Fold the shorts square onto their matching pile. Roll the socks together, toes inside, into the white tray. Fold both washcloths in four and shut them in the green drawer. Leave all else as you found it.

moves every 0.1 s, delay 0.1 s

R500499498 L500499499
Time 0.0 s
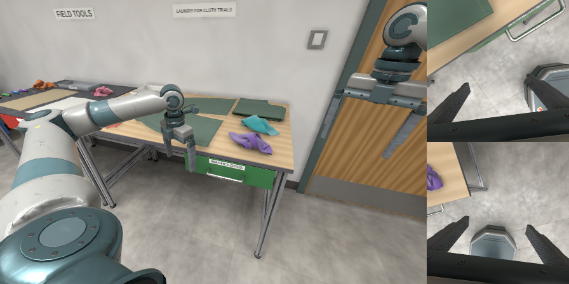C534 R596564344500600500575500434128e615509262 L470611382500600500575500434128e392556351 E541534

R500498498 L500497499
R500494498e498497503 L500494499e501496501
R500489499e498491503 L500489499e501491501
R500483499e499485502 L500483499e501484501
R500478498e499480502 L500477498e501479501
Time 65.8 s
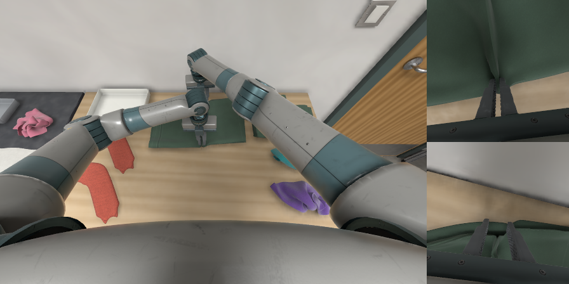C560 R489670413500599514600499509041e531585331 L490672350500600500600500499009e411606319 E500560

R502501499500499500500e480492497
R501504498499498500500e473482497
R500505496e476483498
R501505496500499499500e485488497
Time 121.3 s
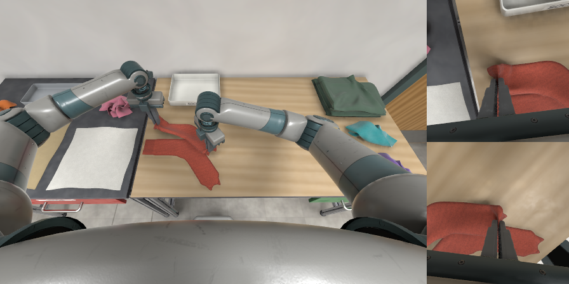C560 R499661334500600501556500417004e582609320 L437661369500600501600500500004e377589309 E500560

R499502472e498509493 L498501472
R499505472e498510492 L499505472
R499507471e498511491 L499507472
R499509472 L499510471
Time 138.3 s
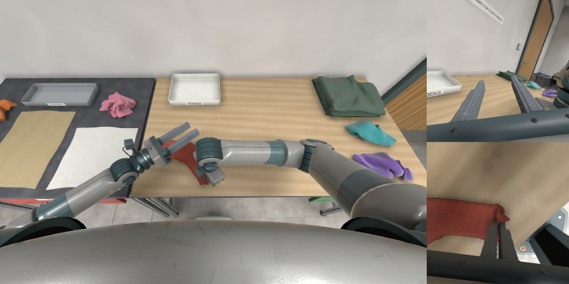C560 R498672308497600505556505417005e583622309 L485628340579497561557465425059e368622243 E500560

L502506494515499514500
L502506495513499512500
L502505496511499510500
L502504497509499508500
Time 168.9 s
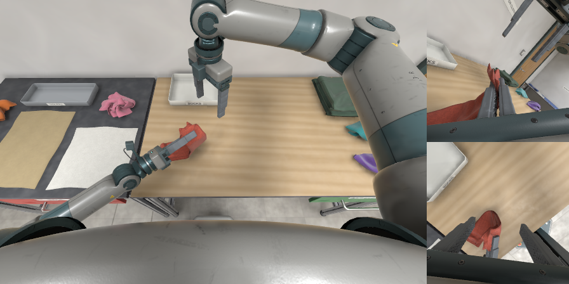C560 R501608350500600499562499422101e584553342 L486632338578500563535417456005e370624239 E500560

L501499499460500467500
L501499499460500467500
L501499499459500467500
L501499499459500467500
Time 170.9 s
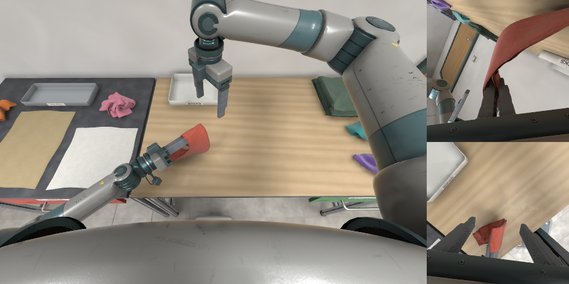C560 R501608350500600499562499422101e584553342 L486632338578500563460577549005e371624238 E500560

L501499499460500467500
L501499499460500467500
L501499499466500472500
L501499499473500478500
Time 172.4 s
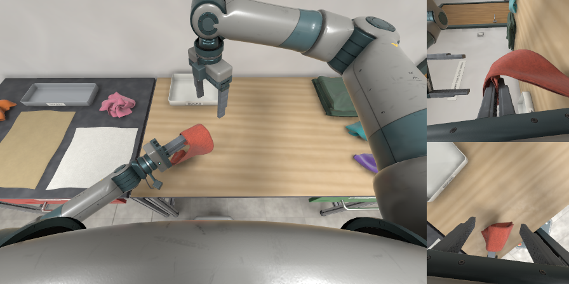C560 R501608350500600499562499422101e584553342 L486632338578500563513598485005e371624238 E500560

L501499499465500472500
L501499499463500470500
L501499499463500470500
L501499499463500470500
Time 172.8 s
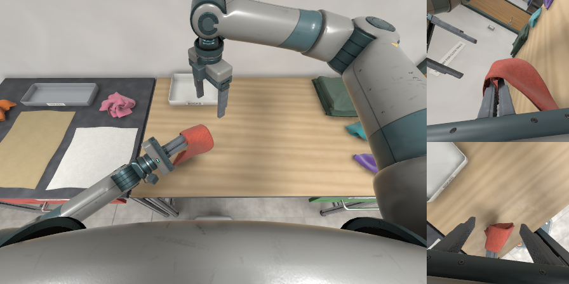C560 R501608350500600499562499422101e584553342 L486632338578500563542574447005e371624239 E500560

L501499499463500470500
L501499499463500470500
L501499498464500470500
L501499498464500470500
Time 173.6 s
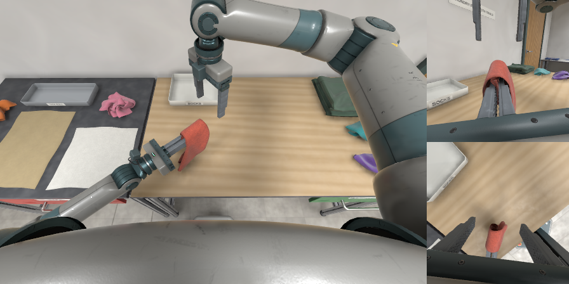C560 R501608350500600499562499422101e584553342 L486632338578500563560470426005e371624238 E500560

L501499499470500475500
L501499499476500481500
L501499499485500488500
hold
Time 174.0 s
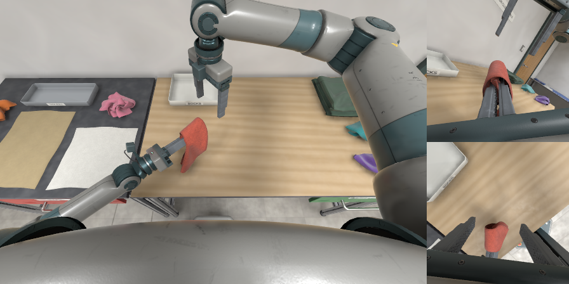C560 R501608350500600499562499422101e584553342 L486632338578500563548435441005e371624238 E500560

hold
hold
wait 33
L501499499494500495500
L501499499487500489500
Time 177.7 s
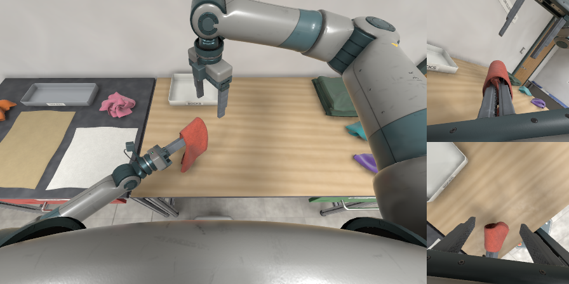C560 R501608350500600499562499422101e584553342 L486632338578500563546432443005e371624238 E500560

L501499499477500482500
L501499499470500476500
L501499499465500472500
L501499499464500470500
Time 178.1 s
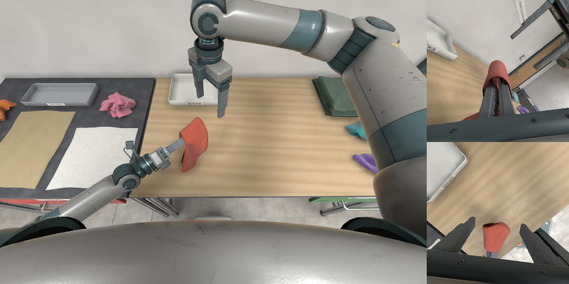C560 R501608350500600499562499422101e584553342 L486632338578500563526408469005e371624238 E500560

L501499499464500470500
L501499499463500470500
L501499499463500470500
L501499498463500470500
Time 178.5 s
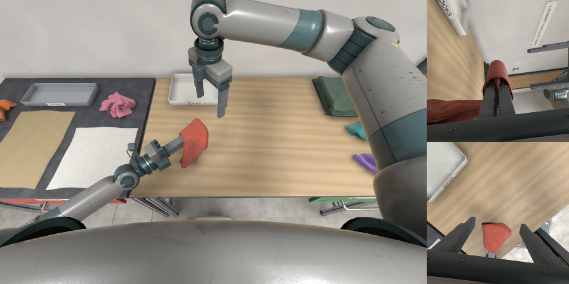C560 R501608350500600499562499422101e584553342 L486632338578500563491401512005e370624239 E500560

L501498499464500470500e495494509
L501499499464500470500e491490515
L501499499463500470500e490489517
L501499499463500470500e491490515
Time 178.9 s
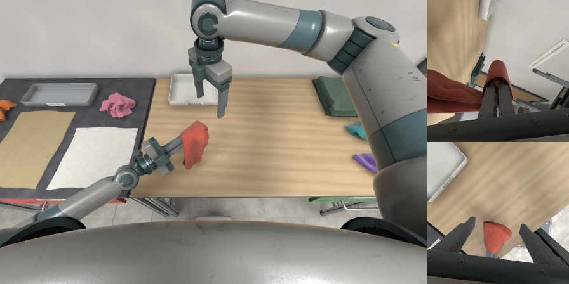C560 R501608350500600499562499422101e584553342 L486632338578500563459425551005e368621242 E500560

L502499499463500470500e492490516
L502499499464500471500
L501499499469500475500
L501498499476500480500
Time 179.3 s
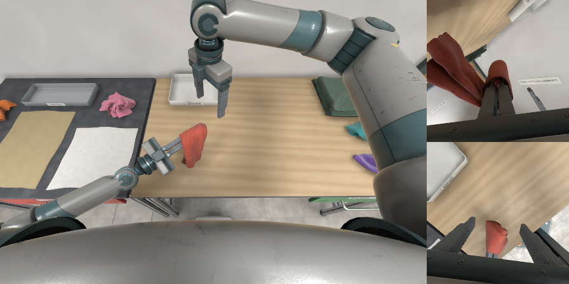C560 R501608350500600499562499422101e584553342 L486632338578500563440469574005e366619246 E500560

L501498499485500488500
hold
hold
hold
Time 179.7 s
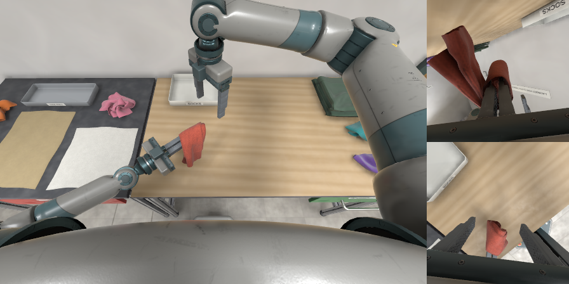C560 R501608350500600499562499422101e584553342 L486632338578500563438486577005e365618246 E500560

hold
hold
hold
hold
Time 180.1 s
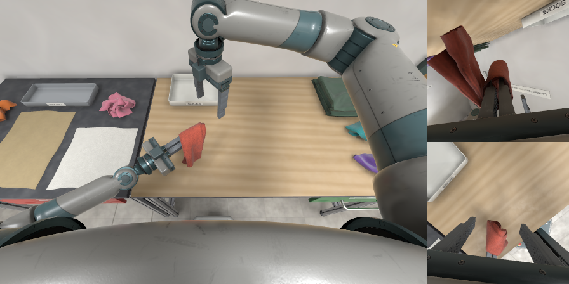C560 R501608350500600499562499422101e584553342 L486632338578500563438486577005e365618246 E500560

hold
hold
hold
hold
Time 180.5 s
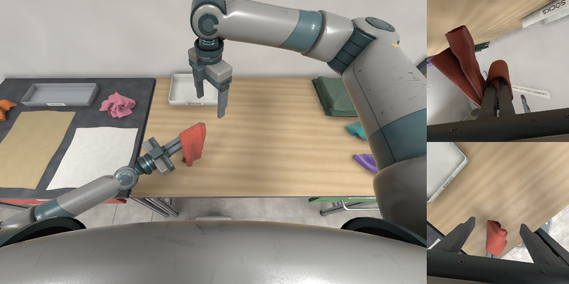C560 R501608350500600499562499422101e584553342 L486632338578500563438486577005e365618246 E500560

hold
hold
hold
hold
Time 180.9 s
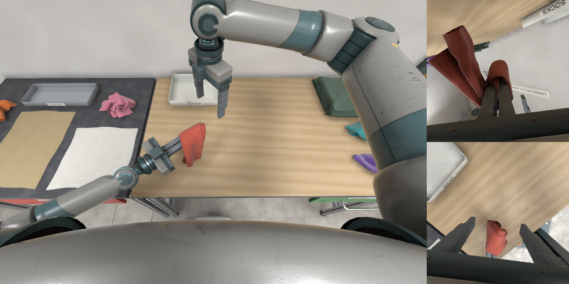C560 R501608350500600499562499422101e584553342 L486632338578500563438486577005e365618246 E500560

hold
hold
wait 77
L501499498496500496500
L501499498490500492500
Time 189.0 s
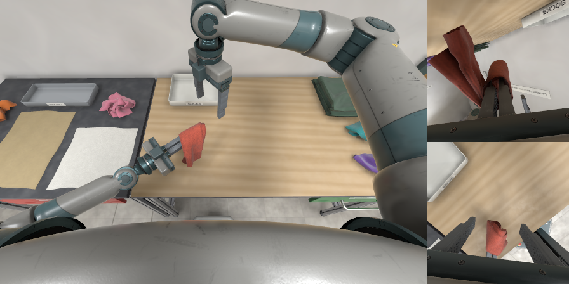C560 R501608350500600499562499422101e584553342 L486632338578500563438487577005e365618246 E500560

L501499499483500486500
L501499499478500482500
L501499499475500480500
L501499499474500479500
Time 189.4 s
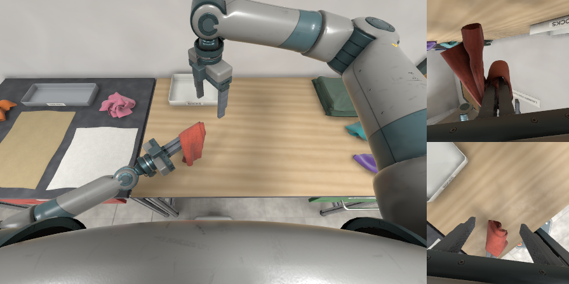C560 R501608350500600499562499422101e584553342 L486632338578500563439522576005e365618247 E500560

L501499499473500478500
L501499499473500478500
L501499499473500478500
L501499499474500479500
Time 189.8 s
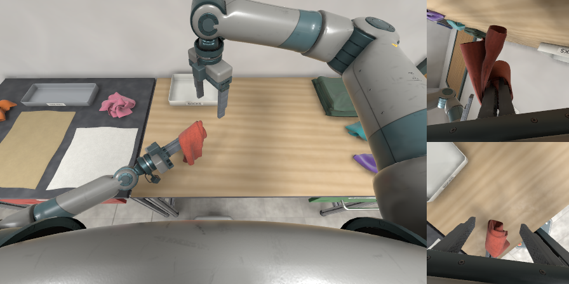C560 R501608350500600499562499422101e584553342 L486632338578500562448555565005e365617247 E500560

L501499499479500483500
L503499500484500487500e507508494
L504498500488500490500e523527470
L502499499490499491500e532534458
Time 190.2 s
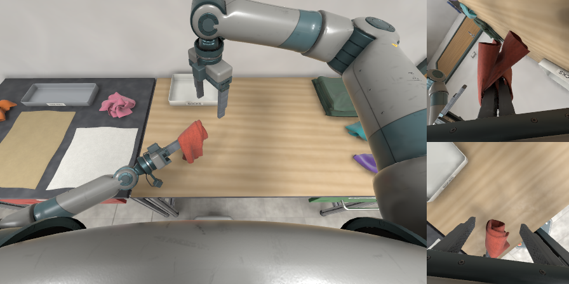C560 R501608349500600499562499422101e584553341 L487632338578500562460576551005e367620245 E500560

L499499498490499492500e523523468
L498498498487499489500e509508487
L499499499481500485500
L500500499476500481500
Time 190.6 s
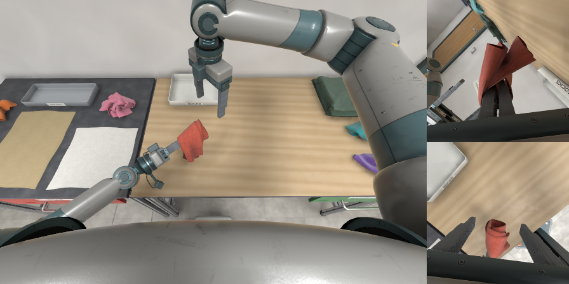C560 R501608350500600499562500422101e584553342 L486632338578500563469587538005e372625238 E500560

L501500499474500479500
L501499499474500478500
L501499499474500478500
L501499499473500478500
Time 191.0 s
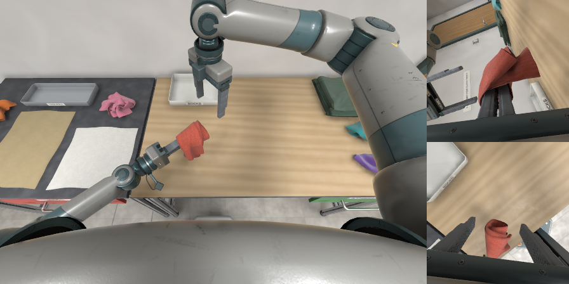C560 R501608350500600499562499422101e584553342 L486632338578500563494599508004e371625238 E500560

L501499499473500478500
L501499499473500478500
L501499499473500478500
L501499499476500481500
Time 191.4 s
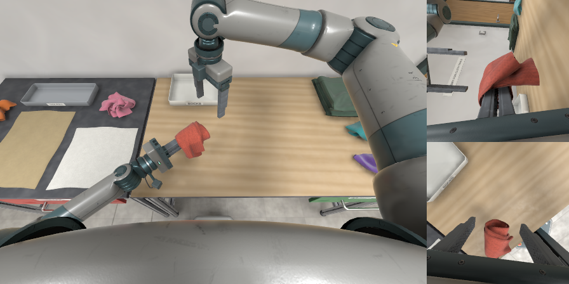C560 R501608350500600499562499422101e584553342 L486632338578500563519595476004e371624238 E500560

L501499499480500484500
L501499499487500490500
L501499499493500494500
hold
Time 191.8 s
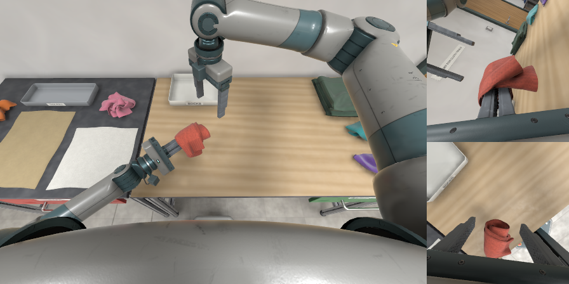C560 R501608350500600499562499422101e584553342 L486632338578500563533585460004e371624238 E500560

hold
hold
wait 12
R500500499499499499500
R499501498497499497503
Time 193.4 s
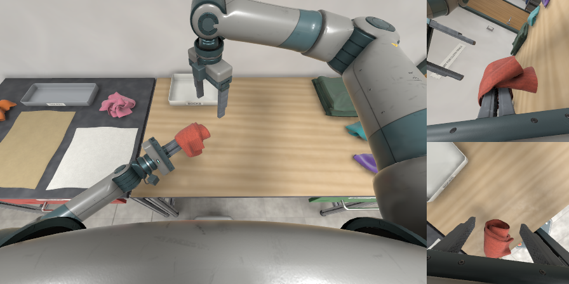C560 R501608350500600499562499422101e584553342 L486632338578500563533585459004e371624238 E500560

R496504498494499495500e482491504
R493506497491499492500e475484505 Le499499502
R491508497489498490500e467481505
R489509497487498488504e459480505 Le501497501
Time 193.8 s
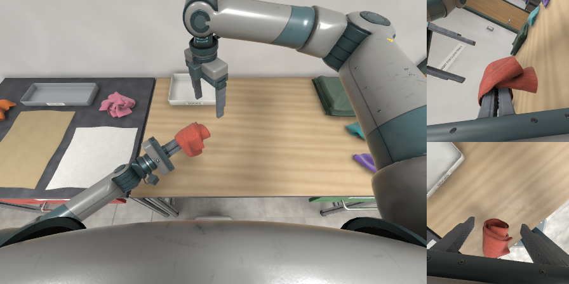C560 R499609349507599491563489423104e576549343 L486631338578500563533585459004e371624238 E500560

R489512496485499487500e452483504
R488514496485500487500e449489502
R488513497485500487500e447493500
R488514496485501488504e446496497 Le500500502
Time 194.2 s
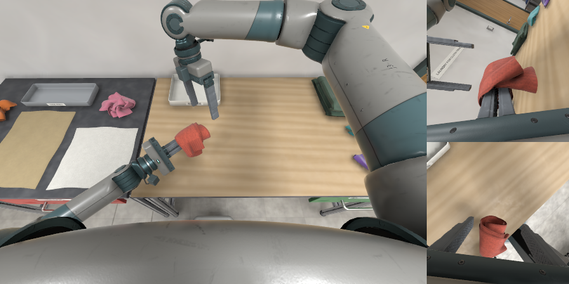C560 R494615348524593472560463429108e560545344 L486632338578500563533585459004e371624238 E500560

R489515495487501489500e449500496
R490515495489501491500e455503494
R493514495492501493500e465507494
R496514494494501495500
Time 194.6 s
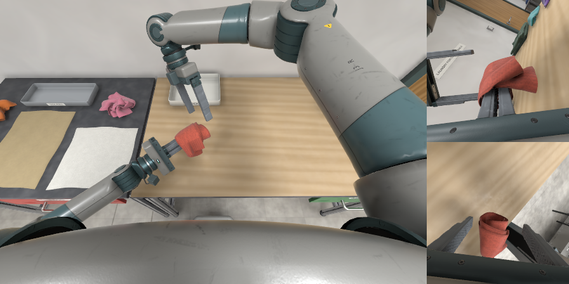C560 R491619347533585459554447434112e544545342 L486632338578500563533585459004e371624238 E500560

R499514493
R502515492
R503516490
R504517489
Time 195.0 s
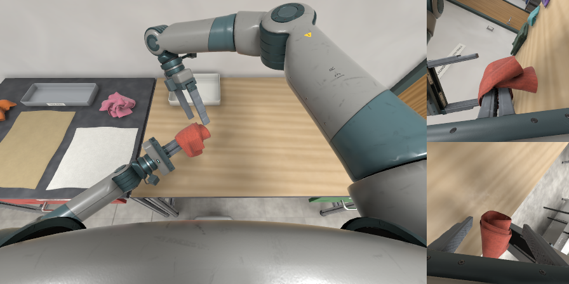C560 R490625345536582455552443436112e542549342 L486632338578500563533585459004e371624238 E500560

R505518487
R506519486
R507518485
R507517485
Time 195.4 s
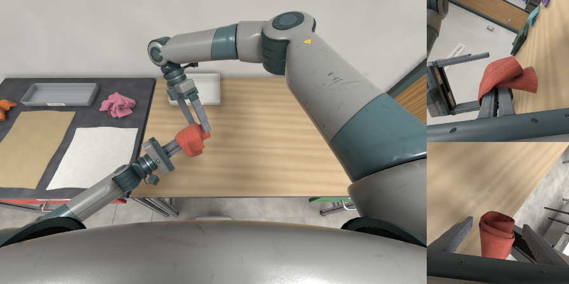C560 R491631341536582456552443436112e544553342 L486632338578500563533585459004e371624238 E500560

R507515486
R506513488
R504510491
R503506493
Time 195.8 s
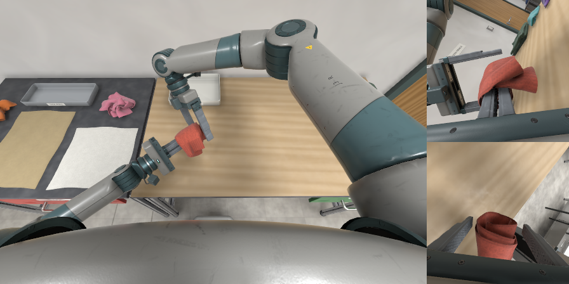C560 R493637337536582456552443436112e547556342 L486632338578500563533585459004e371624238 E500560

R502503496
hold
hold
hold
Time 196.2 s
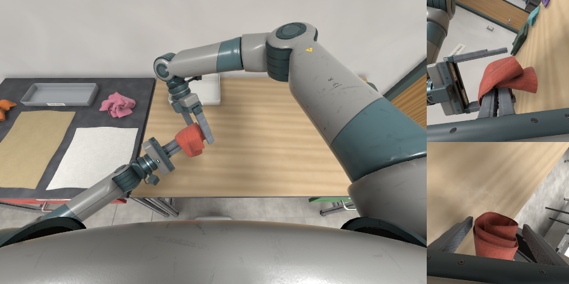C560 R494638336536582456552443436112e547556342 L486632338578500563533585459004e371624238 E500560

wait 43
R501499498500500500497
Re497497500
R501499499500500500497
hold
